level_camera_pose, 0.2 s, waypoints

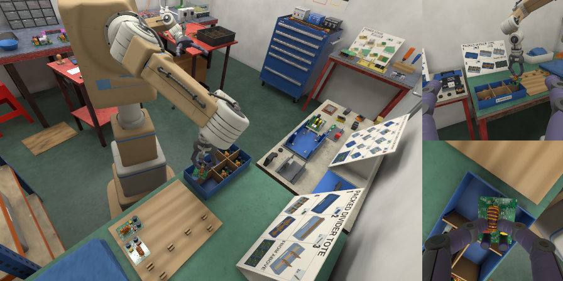R 45 679 516, -1 99 -12, -97 2 23, 10, tips 0 -14 145, 0 13 146. L -41 426 1012, 43 7 -90, -90 1 -44, 126, tips 0 75 146, 0 -74 147. Base. Camera 812, 8 71 70, 99 -12 0
R511670379499599488403502523010t500500500i500500500 L490606503543507410410501456126t500500500i500500500 B500500500

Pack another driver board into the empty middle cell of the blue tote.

R517670391494599486412502548000t500514494i500479490 L490606503543507410410501457126
